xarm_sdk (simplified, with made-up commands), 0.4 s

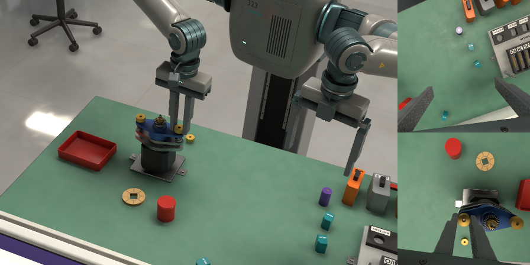R 564 1 150, 0 -1 -100, 15 -99 1, 24. L 582 371 265, 0 0 -100, 0 100 0, 128. Camera 1545 634 1051, -68 -40 -62, -56 83 8
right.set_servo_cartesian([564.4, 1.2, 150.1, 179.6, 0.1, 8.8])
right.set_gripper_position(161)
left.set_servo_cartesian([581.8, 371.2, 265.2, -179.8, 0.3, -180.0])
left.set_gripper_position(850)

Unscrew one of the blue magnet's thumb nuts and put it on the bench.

right.set_servo_cartesian([566.3, 2.2, 149.3, 179.9, 0.4, 70.7])
right.set_gripper_position(2)
left.set_servo_cartesian([582.3, 371.2, 265.0, -179.9, 0.2, -180.0])
